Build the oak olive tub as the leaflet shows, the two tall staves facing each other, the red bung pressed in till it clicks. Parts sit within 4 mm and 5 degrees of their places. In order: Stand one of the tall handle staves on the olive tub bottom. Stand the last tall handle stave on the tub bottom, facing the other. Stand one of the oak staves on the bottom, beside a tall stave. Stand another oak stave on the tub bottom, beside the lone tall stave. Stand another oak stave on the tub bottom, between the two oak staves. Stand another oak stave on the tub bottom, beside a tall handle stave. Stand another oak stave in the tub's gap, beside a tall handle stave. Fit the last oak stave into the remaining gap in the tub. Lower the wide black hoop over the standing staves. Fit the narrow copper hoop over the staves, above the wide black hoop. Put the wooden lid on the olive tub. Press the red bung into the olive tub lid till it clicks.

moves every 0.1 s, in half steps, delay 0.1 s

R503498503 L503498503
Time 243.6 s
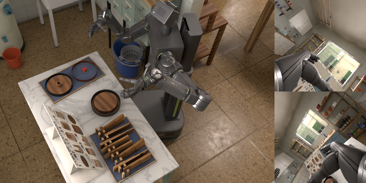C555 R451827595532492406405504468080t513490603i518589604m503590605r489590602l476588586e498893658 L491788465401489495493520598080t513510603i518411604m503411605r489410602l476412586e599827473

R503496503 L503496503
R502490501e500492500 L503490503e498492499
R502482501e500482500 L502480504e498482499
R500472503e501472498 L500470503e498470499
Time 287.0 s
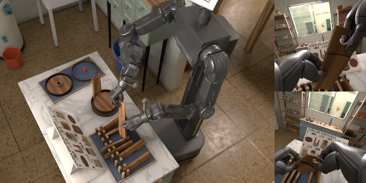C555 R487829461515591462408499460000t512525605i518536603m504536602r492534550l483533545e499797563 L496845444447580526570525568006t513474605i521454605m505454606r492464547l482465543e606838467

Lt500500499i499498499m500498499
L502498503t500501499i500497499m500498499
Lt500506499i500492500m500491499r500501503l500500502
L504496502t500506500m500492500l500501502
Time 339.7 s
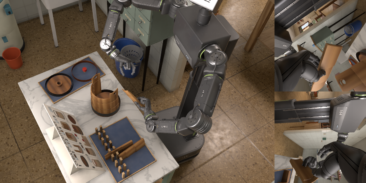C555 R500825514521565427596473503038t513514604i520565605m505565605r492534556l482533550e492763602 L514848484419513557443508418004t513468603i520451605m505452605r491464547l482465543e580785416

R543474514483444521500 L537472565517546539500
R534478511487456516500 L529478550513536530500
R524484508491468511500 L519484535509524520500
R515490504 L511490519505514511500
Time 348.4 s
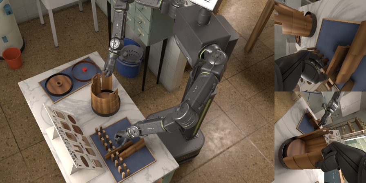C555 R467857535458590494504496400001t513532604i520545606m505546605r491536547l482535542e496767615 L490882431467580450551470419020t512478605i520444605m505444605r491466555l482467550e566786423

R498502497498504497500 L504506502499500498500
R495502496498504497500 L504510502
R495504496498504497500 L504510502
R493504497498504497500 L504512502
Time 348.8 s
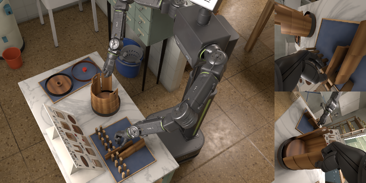C555 R466857535459591494502495400001t513532604i520545606m505546605r491536547l482535542e496768614 L490884431468580449551469419020t512478605i520444605m505444605r491466555l482467550e565786424

R495504496498504497500 L504512502
R496504498 L504512499
R500506500 L504512499
R501508502 L504512499
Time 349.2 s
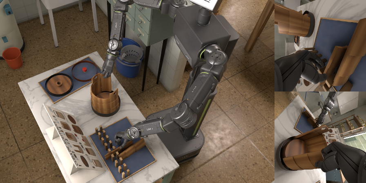C555 R465859534461592494500493400001t513532604i520545606m505546605r491536547l482535542e496769613 L491886431468580449551469419020t512478605i520444605m505444605r491466555l482467550e564788425

R503510501 L506510501
R503512501 L506510498
R503510501 L506510498
R503510501 L506512498
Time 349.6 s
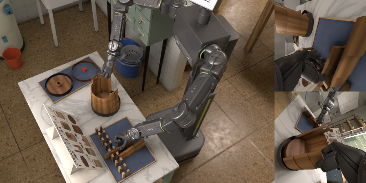C555 R465861534461592494500493400001t513532604i520545606m505546605r491536547l482535542e496771613 L491888431468580449550469419020t512478605i520444605m505444605r491466555l482467549e564789426

R501510502 L504512499
R501510502 L504512499
R502510503 L506510501
R504510502t508544465 L506510498
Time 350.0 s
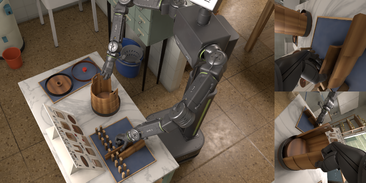C555 R465863534461592494500494400001t513532604i520545606m505546605r491536547l482535542e496773613 L491891430468580449550469419020t512478605i520444605m505444605r491466555l482467550e563790427

R503510501 L506510498
R503510501 L506510498
R503512501 L504508499
R503510501 L506506501
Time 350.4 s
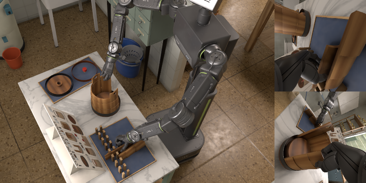C555 R465865534461592494500494400001t512532604i520545606m505546605r491536547l482535542e496775613 L492893429468580449551469419020t512478605i520444605m505444605r491466555l482467549e563791428

R503510501
hold
hold
hold
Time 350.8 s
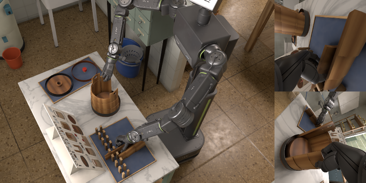C555 R465867534461592494500493400001t512532604i520545606m505546605r491536547l482535542e496777613 L492894429468580449551469419020t512478605i520444605m505444605r491466555l482467550e563792429

Rt507538475i493477487m498480487 L504496502t500497500i500501501m500502500
R501496502t502517494i498491496m499491496 Lt500494500i500503501m500505500
Rt500499500i500501500m499500500 Li500504500
Rt500499500m500501500 Lt500495500i500506500m500505500
Rt500499499i499502500m501502499 Lt500495500i500506500m500505500
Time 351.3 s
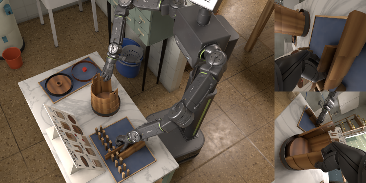C555 R465867534461592494500493400004t512530605i521546606m504547606r491536547l482535542e496777613 L492893429468580449551469419012t512473605i520447606m505448605r491466555l482467550e563792428

Rt500499499i499502499m501502499 Lt500495500i500506500m500505500
Rt500497499i500506499m500505499r500500501l500500501 Lt500500499i499501500m500505500
Rt500491500i500511499m500510500r500500503l500499503 Lt502479491i497511495m499508495r500500499
Rt500487500i500515500m500515500r500499503l501497503 L503498501t506461477i496520490m499516489r500500497l500500498
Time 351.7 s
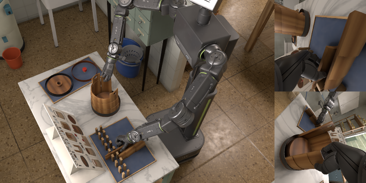C555 R465867534461592494500493400011t512527604i520550605m505551604r491536547l482535543e496777613 L492893429468580449551469419008t512473605i520451606m505452606r491466555l482467550e563792428

R502496499t500488501i500513501m500512501r500498505l500499503 L503494501t509452463i495527485m498522484l501500498
R503486501i500507500r500500503 L504484502t509454464
R504470499r500500503l500500502 L504470502t509455465i497527485r500500498l501499498
R507440495501500497500r500500503 L504438502m498523484r500500498
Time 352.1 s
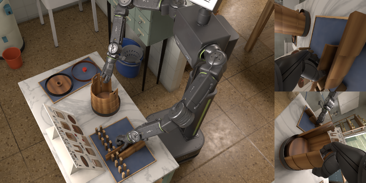C555 R465866534461592494500493400037t512514605i520564605m505565605r491535552l481534546e496776613 L492892429468580449550469419004t513468604i519451606m505452605r491466552l482467548e563791428

R510412483502498496500r500500502 L503408505r500500498l500500498
R521396459505494489500l501500501 L507386514499500506500
R530396441509492484500r500500501l501500501 L510382525496502512500t507456466r500500498l500500498
R531408435510492483500l500500501 L512402543495504521500
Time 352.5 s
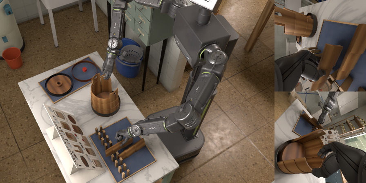C555 R467851530465593494502495400038t512514605i520564605m505565605r491535554l482533548e494763611 L492876431467579449551470420004t514468604i520451606m506452605r491466550l482467545e568783421

R528422442510492486500l500500501e496398413 L511426555492506527500
R526434446510492486500l500500502e503424430 L512444564490506531500r500499498l500499499
R524438450508492487500e507438439 L511450570489506534500
R522438451508494487500e509448446 L511452570490508536500
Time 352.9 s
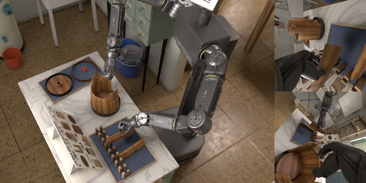C555 R472837519473596499507501400038t512514605i520564605m505565605r491534555l482533550e493744596 L494863440453570446553474419004t513468604i520451606m506452605r492465548l482466544e581785416

R524440450507494488500e504476471 L511454570492508534500
R531434443507492486500e497506492 L514452578490508538500
R539422432509490482500e491526497 L516444591487510545500
R541408426511488480500 L519436606484512552500
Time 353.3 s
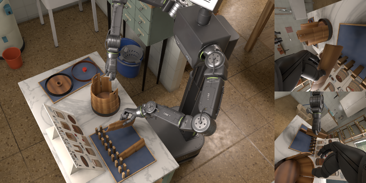C555 R476826509480598503511505401038t512514605i520564605m505565605r491534555l482533550e494738590 L495854453437555445554480418004t513468604i520451606m506452605r492465548l482465543e588792416

R542402420511488478500 L519430613485512556500
R541402419511488478500 L520430615485512556500e505562535
R541408421510488479500 L520430615485512556500e494562541
R534420433509490484500 L518432611485512556500e486558543
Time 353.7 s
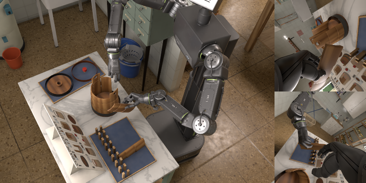C555 R484809495493599509520511403038t512514605i520564605m505565605r491534555l482533550e493739584 L497841472419526447553490416004t513468604i520451606m506452605r492465548l482465543e592803421

R525442451507494488500 L516436608486512553500
R515464473504496492500 L513446593487510545500
R509482489 L512460571491508533500t506456466i495526485r500499499l500500499
L507476546494506519500
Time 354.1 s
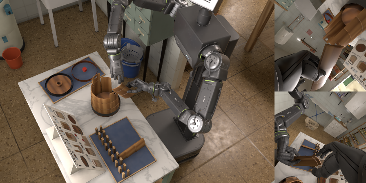C555 R488799486500599514525513404038t512514605i520564605m505565605r491534555l482533550e494738574 L500829491413494451549500413004t513468604i520451606m506452605r492465547l482465543e588814430

R501498502 L504488524497504509500
L501496509498502504500
L501498502
hold
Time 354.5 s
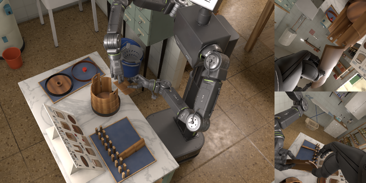C555 R488799486500599513525513404038t512514605i520564605m505565605r491534555l482533550e494738574 L500827494412489453547500412004t512468604i520452605m506452605r492464547l481465543e588815432

hold
hold
Lt509457467i495524486m498525482
R501500504
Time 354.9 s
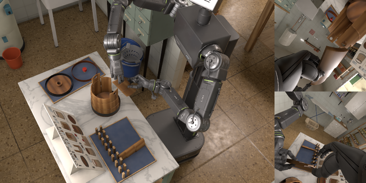C555 R488799486500599513525513404038t512514605i520564605m505565605r491534555l482533550e494738574 L500827494412489453547500412003t509468603i520453605m506450605r492464547l481465543e588815431

hold
hold
hold
R502502506496496498500t500503500i500498500m500497500
R501508509489492495500t500506500i500496500m500495500
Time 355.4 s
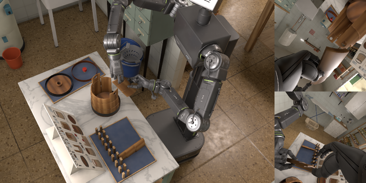C555 R488799487500599513525513404038t512514605i520564605m505565605r491534555l482533550e494738574 L500827494412489453547500412003t509468603i520453605m505450605r492464547l481465543e588815431

R499516516482486491500i500496500m500495500
R496522519476480490500t500505500i500496501m500495500 L499500503t512457467m498527481
R495530521473478489500t500505500i500496501m500495500
R498536518475478488500t500505500i500495500m500495500e486568529
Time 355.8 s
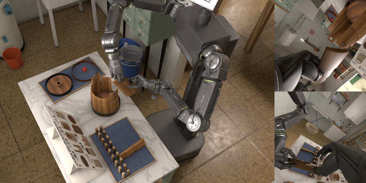C555 R487802488504600504532503405028t512519605i520560605m505560605r491534555l482533550e491744579 L500827493412489453547500412003t509468603i520453605m505450605r492464547l481465543e588815431

R501542512483486492500t500505500i500493500m500495500
R505542504492492496500t500505500i500493500m500495500
R506534498t500505500i500494500m500495500
R506524498t500506500i499493500m500494500
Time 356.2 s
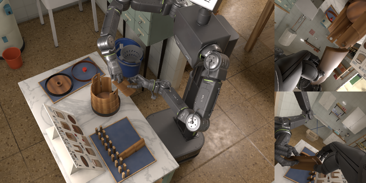C555 R487809490509599493542490410016t513525605i520553606m505553605r491534555l482533550e490754583 L500827494412489453547500412003t510468603i520453605m506451605r492464547l481465543e588815431

R504514499t500506500i500493500m500494500 L503498501
Rt500506500i500493500m500494500
Ri500498499m500494500
Rt501512496i498492497m500495497 Lt513457467m498527480
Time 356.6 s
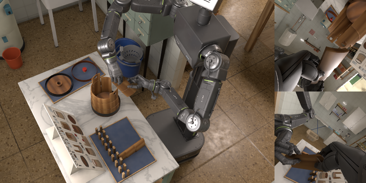C555 R487812490509599494542490410004t512530605i521547607m505547606r491534555l482533550e489756583 L500827494412489453547500412003t510468603i520453605m506450605r492464547l481465543e588815431

Rt504531483i495482491m499487491r500500498l501500498
Rt508545466i493476485m498479484
Rt509547461i493473482m498478483r500500498
Rt509546463i492471482m500477484r500500498l501500498
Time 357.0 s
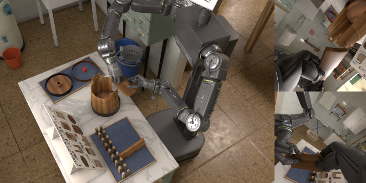C555 R487812490509599494542490410001t513532604i520546606m503545605r491534554l482533549e489756583 L500827494412489453547500412004t510468604i520453605m505451605r492464547l481465543e588815431

Rm499476483r500500498
Rt508544464r500500498l500500498
Rr500500498l500500498
Lt509464478i496518491m499521487
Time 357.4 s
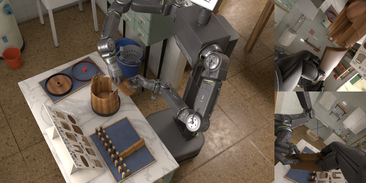C555 R487812490509599494542490410000t514534604i521547606m505546605r492534551l482533547e489756583 L500827494412489453547500412004t511469604i520453605m505451605r492464547l481465543e588815431

Rt507544464r500500498l500500498 L504498502t503486495i499507497m499508496
Lt500501500i500499500m500499500
Lt500501500
Rr500501498l500501499 Lt500501500i499498500m500498500
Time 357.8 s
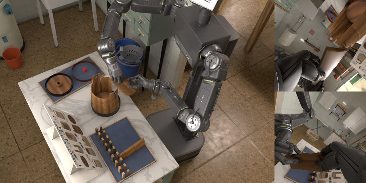C555 R487812490509599494542490410000t514534604i521547606m505546605r492534549l482533545e489756583 L500827494412489453547500412007t511471604i521451605m505449605r492464547l481465543e588815431

Lt500501500i499498500m500498500
Lt500506500i500495500m500495500r500501501l500500501
Lt501507500i500493500m500493500r500502503
L505500504m500495500r500501505l500501503
